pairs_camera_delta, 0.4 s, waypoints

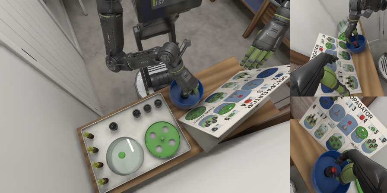R 194 -39 778, 10 37 92, 74 59 -32, 26, tips 15 27 125, 23 68 126, 7 68 125, -9 40 65, -21 39 58. L 421 -171 666, 10 37 92, 60 -76 24, 96, tips 15 12 123, 21 -106 124, 4 -106 125, -13 -107 122, -28 -104 102. Base. Camera 811, -9 -37 -93

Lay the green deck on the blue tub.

R: position x=+0 y=-1 z=-4 rotation rx=+0.4 ry=+0.3 rz=-0.1 grip=+3 thumb thumb_x=+0 thumb_y=-2 thumb_z=+0 index index_x=+0 index_y=+1 index_z=+0 middle middle_x=+0 middle_y=+1 middle_z=+0 ring ring_x=+0 ring_y=+0 ring_z=+0 little little_x=+0 little_y=+0 little_z=+0 | L: position x=+0 y=+0 z=+0 rotation rx=+0.1 ry=-0.1 rz=-0.2 | base forward=+0 left=+0 turn_left=+0.0
